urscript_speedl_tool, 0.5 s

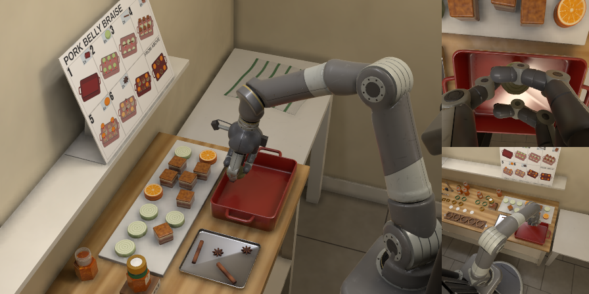R 35 1270 1404, -17 98 5, 33 1 94, 48, tips 0 -35 177, 30 -21 141, 0 36 181, -30 -21 141. Base. Camera 1376, -1 65 76, 100 1 0

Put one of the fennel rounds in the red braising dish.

speedl(in_tool([-0.009, 0.020, 0.008, -0.01, 0.00, 0.04]), a=5)
rq_move(199)
set_thumb([0.000, 0.000, 0.000])
set_index([0.000, 0.000, 0.000])
set_middle([0.000, 0.000, 0.000])
set_ring([0.000, 0.000, 0.000])
set_base([0.000, 0.000, 0.000])
